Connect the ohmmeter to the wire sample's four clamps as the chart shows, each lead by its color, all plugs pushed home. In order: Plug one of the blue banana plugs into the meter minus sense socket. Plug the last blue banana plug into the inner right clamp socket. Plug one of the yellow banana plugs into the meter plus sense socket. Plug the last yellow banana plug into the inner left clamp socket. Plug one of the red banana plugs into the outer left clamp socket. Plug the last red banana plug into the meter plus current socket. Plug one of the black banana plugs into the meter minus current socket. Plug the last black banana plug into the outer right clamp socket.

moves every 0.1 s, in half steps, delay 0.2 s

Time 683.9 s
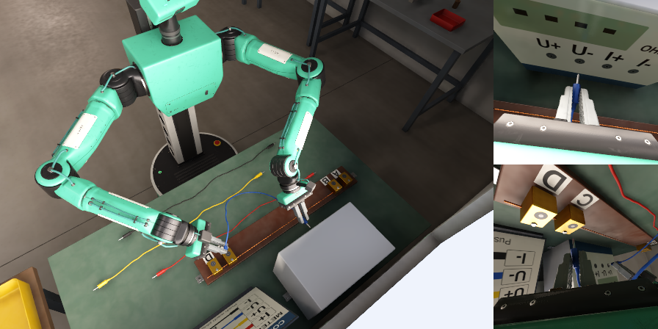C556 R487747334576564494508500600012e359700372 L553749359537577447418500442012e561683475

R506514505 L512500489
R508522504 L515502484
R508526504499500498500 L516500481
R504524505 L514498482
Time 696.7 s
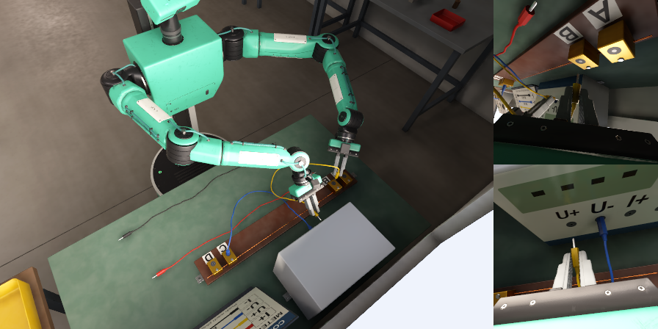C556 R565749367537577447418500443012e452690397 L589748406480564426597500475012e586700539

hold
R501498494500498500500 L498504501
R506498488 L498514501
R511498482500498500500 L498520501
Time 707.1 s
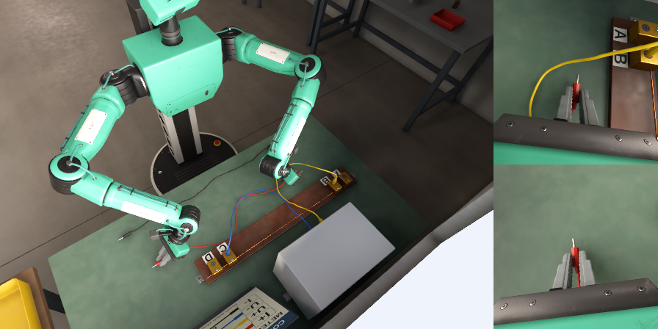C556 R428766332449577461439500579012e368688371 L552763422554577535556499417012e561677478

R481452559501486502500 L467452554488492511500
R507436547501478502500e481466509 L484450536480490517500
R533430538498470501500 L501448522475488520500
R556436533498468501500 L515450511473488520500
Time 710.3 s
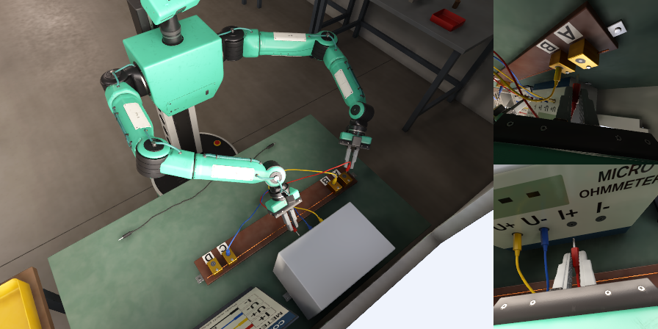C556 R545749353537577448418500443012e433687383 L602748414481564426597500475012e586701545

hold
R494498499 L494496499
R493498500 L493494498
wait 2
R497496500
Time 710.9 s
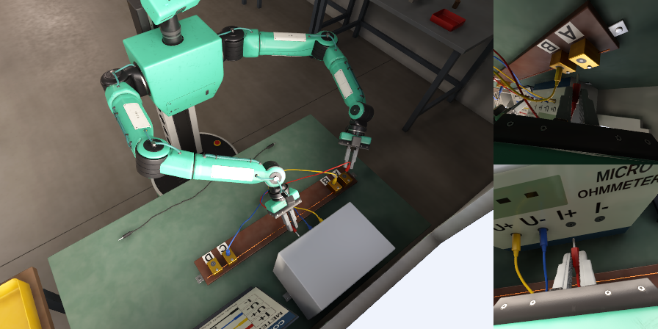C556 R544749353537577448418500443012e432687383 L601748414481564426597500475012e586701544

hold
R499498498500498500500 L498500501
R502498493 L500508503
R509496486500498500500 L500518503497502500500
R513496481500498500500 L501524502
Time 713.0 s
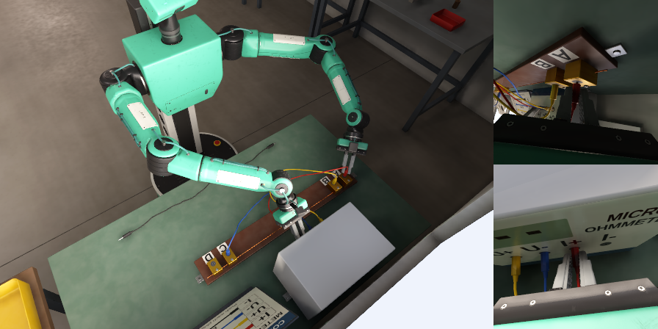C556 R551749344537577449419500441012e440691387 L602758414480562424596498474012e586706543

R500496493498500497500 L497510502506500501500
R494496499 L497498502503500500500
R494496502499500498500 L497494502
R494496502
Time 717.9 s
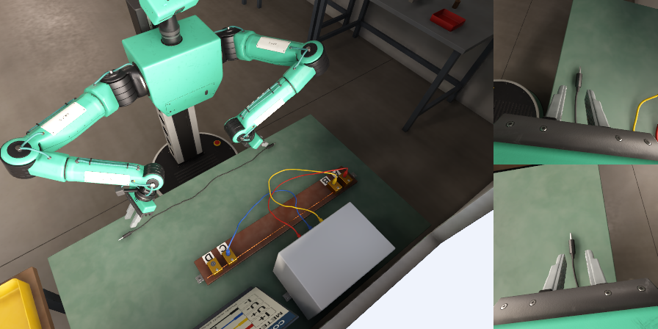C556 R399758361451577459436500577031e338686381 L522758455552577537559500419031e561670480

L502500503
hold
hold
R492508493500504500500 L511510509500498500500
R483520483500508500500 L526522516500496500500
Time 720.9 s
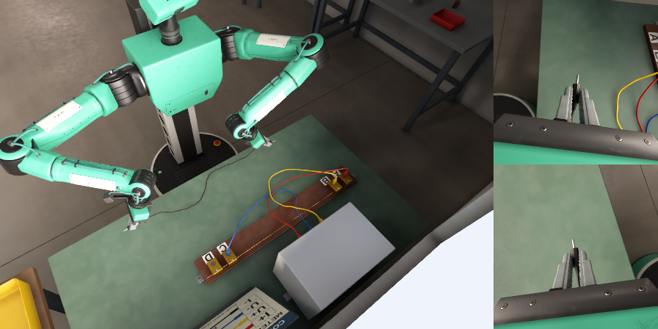C556 R406751355469592475455508589012e333685384 L526749445560577522535500406012e560663482

R562456480508510467500e515486494 L498464415499536498500
R565460477507510465500e517486493 L495470412499536498500
R568466475507512465500 L497478411500536500500
R572470473507512465500 L497484408498536501500e477498479
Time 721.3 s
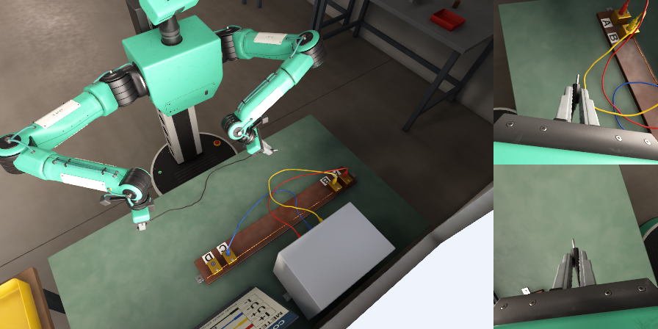C556 R420741350491598484465512593012e335683383 L526742426564576506509500400012e555659478

R574474473508512467500 L499490407497536500500e479502478
R574478473508510467500 L500492406497536500500e481508477
R575482470507510465500 L500498406498536501500e484512477
R575486470507512465500 L500502406498536501500
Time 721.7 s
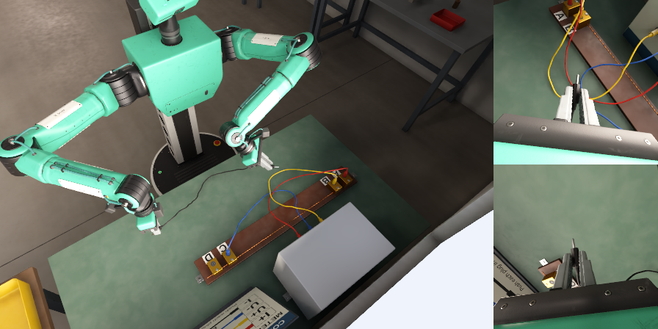C556 R436736343515598490477513596012e340682381 L526739405563577489482500402012e550659473

R575490470507512465500 L500504406497536500500
R575494470507512465500 L502506407499536498500
R572498470507512465500 L503510409500538500500
R570502471507512465500e529518486 L503512409498538501500e489530478
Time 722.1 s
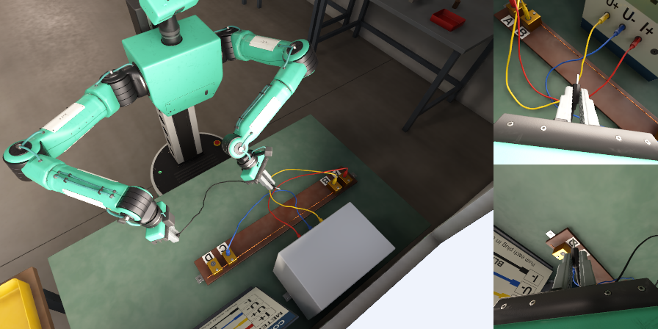C556 R453734336539592494489511599012e346685377 L526740383558577473457501410012e547663468

R569508472507512465500 L505516412498536501500e486530478
R566514474506512468500 L508520415497536500500
R558524478506512468500 L511526420497536500500
R549532482505510466500 L515526425498534501500
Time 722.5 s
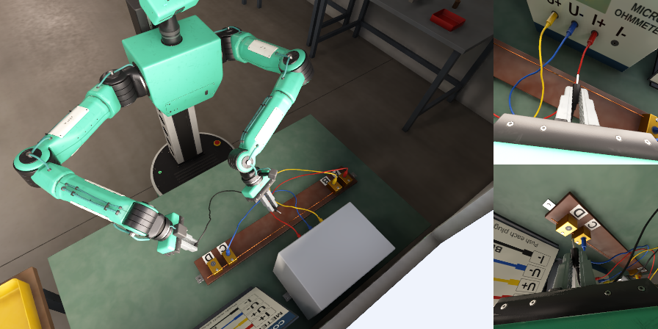C556 R468736330560580495501506600012e351690375 L527744363548577458433501425012e544670464

R533540488506508471500 L519524434498530501500
R520542493505508479500 L520520446498522501500
R509534499502504489500 L518512464498512501500
R502522503 L514504482
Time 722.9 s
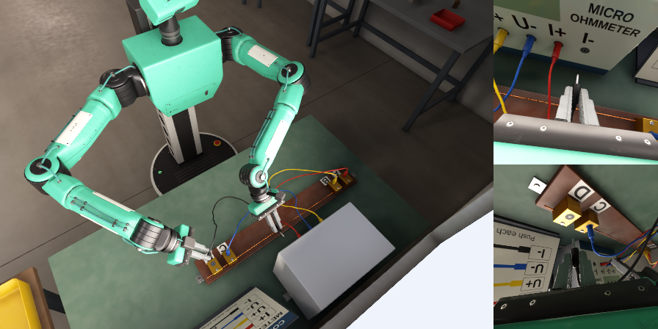C556 R476744326575566494508500600012e353700374 L531749348538577448419500442012e543679460

R501510504499500498500 L508500494
hold
hold
R500498503
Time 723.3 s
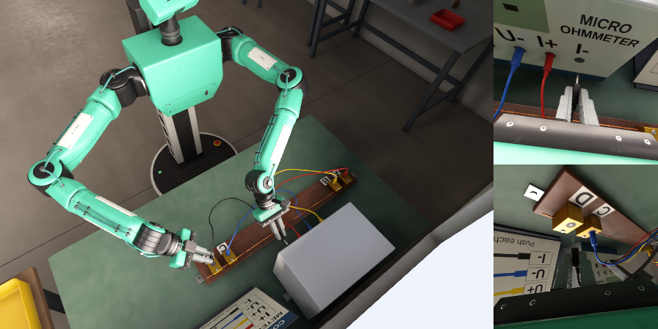C556 R476747326577564493508500600012e353702374 L533750345536577447418500443012e543681459

hold
hold
L501498504
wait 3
R501504504 L508496497500504500500
R501514504e506502498 L513496491500506500500
R502522503 L515496484500506500500e490508493
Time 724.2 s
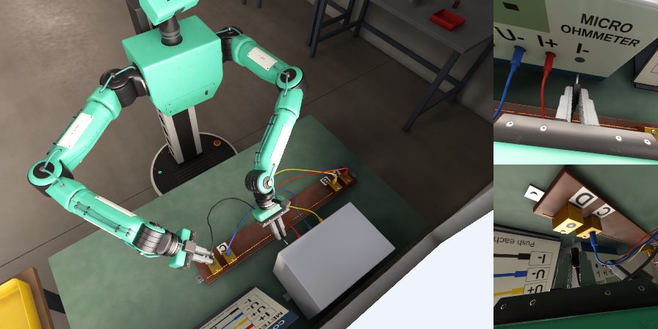C556 R476747326576564493508500600012e353702374 L533750345536577447418500443012e543681459

R501522502499500498500 L516496481500504500500
R500522503 L514494482
R500516503 L511500487
R500510503 L509498491
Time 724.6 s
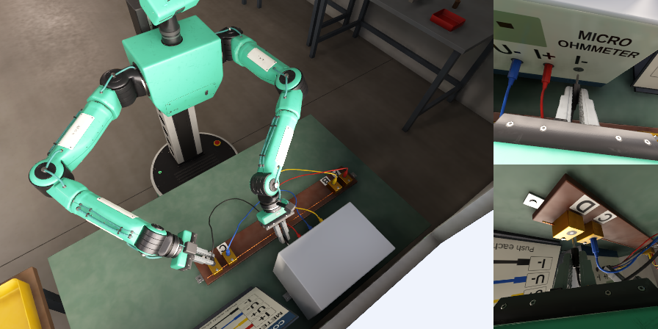C556 R476753326577564493508500600012e353703374 L536750341534577446416500446012e541683458

R500506503 L506498495
R500504503
hold
hold
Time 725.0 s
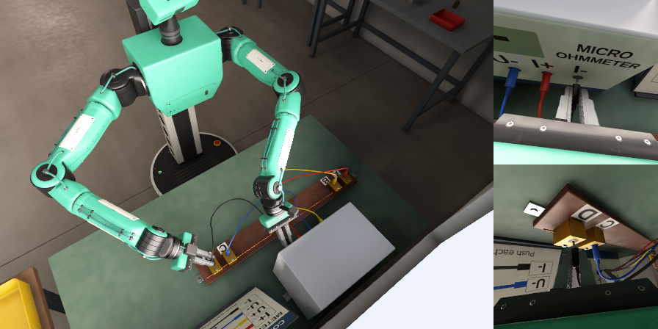C556 R477755326577563493509501600012e353704374 L538750339534577446416500446012e540684457

R500510503 L510498493
R500522503502500503500 L514496485
R500530503 L517496483497500500500
R501528504501500504500 L517496483495500496500
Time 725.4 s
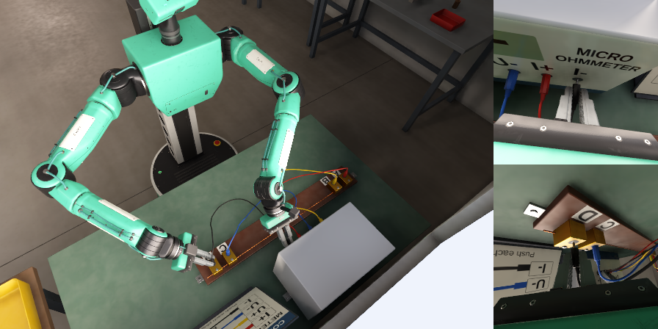C556 R477757326577563493509500600012e354705374 L539750337534578447416500446012e539685456

R501530504 L517498483
R500526503 L514498485
R500522503
R501520504 L512498489496502498500
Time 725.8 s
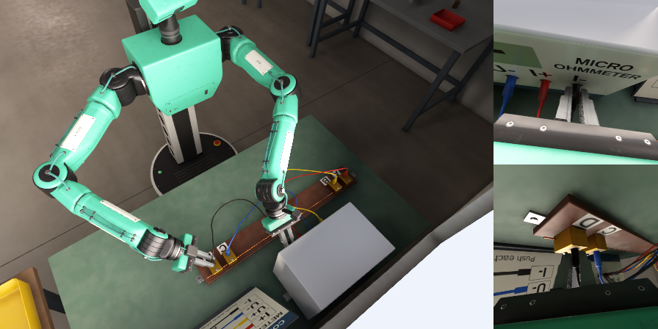C556 R477758326577563492509501600012e354707374 L539749336534577447416500446012e537687455

R501508504 L508498497497502500500
R501496504502500503500 L502498506
R500494503501500502500 L500498507
L499496506500500500500
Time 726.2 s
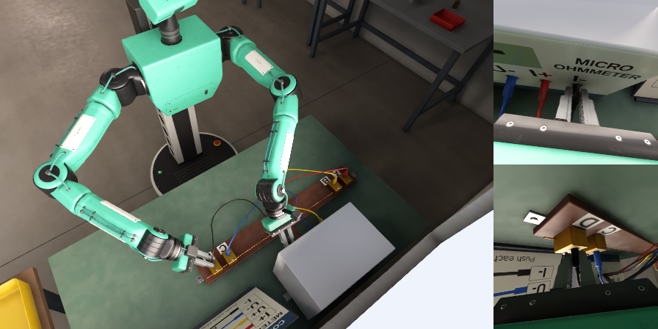C556 R477758326577564493509500600012e354706374 L539749336534577446415500447012e539686456

R500494503
hold
hold
hold
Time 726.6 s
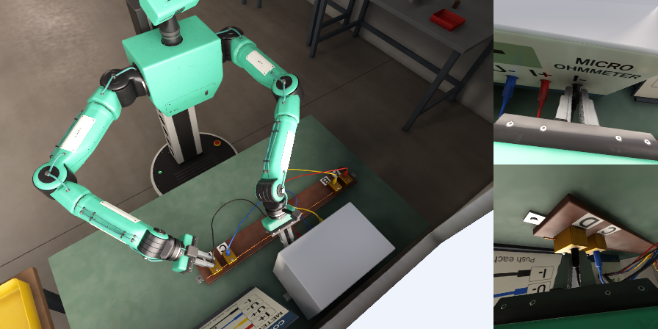C556 R477758326577564493509500600012e354706374 L539749336534577446415500447012e539686456

R500494503500500500516 L499498506500500500516
hold
hold
hold
R495494504 L499492506
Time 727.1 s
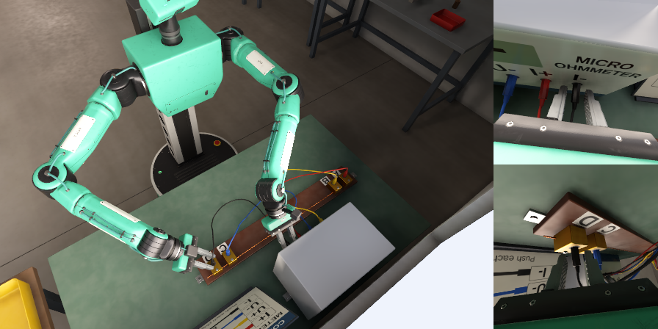C556 R477757326577564493509500600028e354706374 L539749337534577446415500447028e539686456

R486486505 L495484514
R471472508499500498506 L488468524500500500506
R458458513 L479450535e514458519
R450448519500500500509 L473438544500500500506e519450526
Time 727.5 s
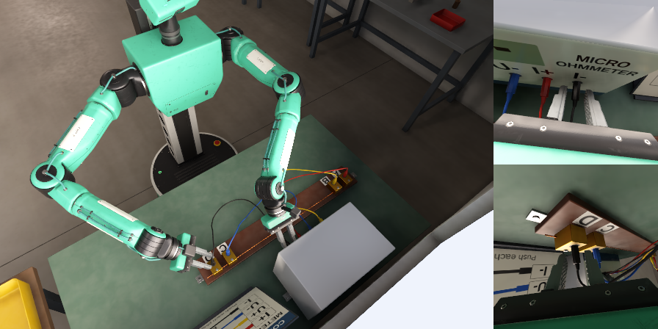C556 R473755326577563493509500600031e350705375 L538746339534577446415500447034e541683458

R450440527 L469432550500500500500e517446527
R452436533500498500505 L469432552500500500505
R453434534 L469432552
R460444529e461478521 L473440544e508480511
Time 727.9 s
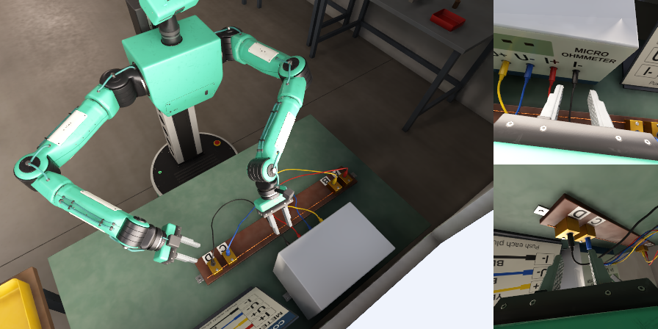C556 R462742331577563493509500600045e338700380 L531732349534577446415500447045e545669465

R469458522 L480454534e505472516
R482474513501500502500 L490474520e497472510
L497488510e498492501
Le499508496
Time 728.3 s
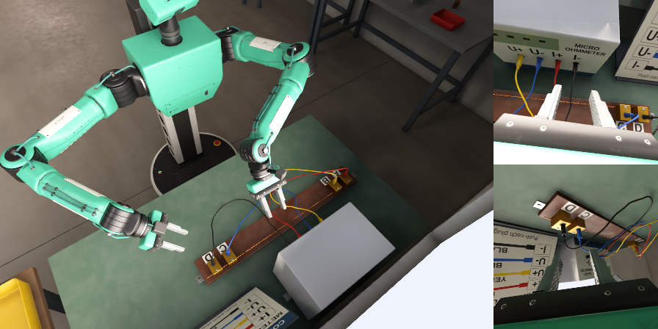C556 R455733336577563493509500600045e331696384 L527722356534577446415500447045e547662469

L501500502
hold
hold
R501496504
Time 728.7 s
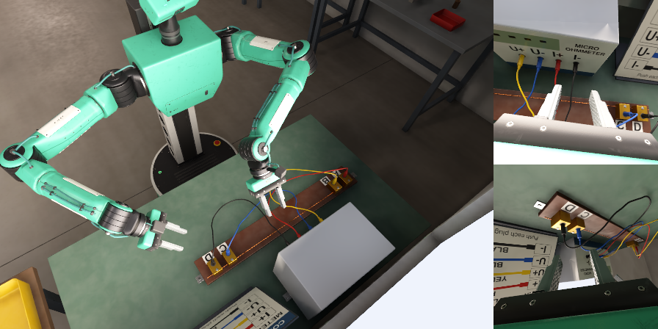C556 R455733335577564494509500600045e331696384 L527722356534577446415500447045e547662469

R501496504
L500498503
hold
hold
L501496504
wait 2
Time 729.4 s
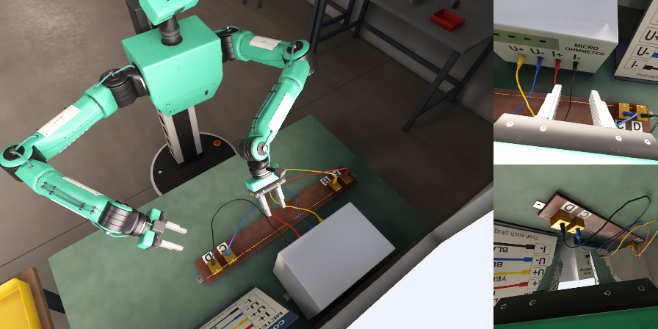C556 R455733336577564494509500600045e331696384 L526722356534577446415500447045e547662469

hold
hold
hold
hold
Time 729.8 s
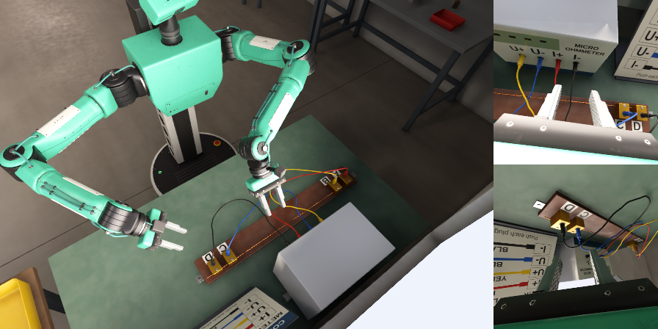C556 R455733336577564494509500600045e331696384 L526722356534577446415500447045e547662469

hold
hold
hold
hold
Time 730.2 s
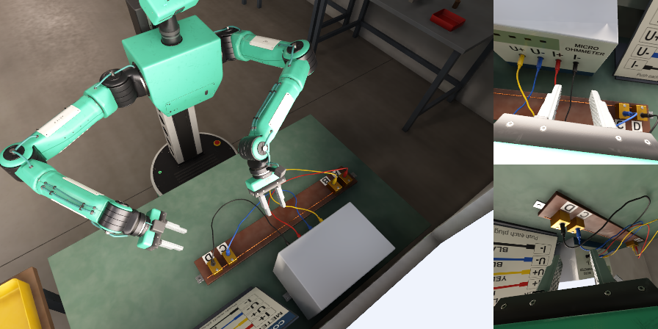C556 R455733336577564494509500600045e331696384 L526722356534577446415500447045e547662469

done
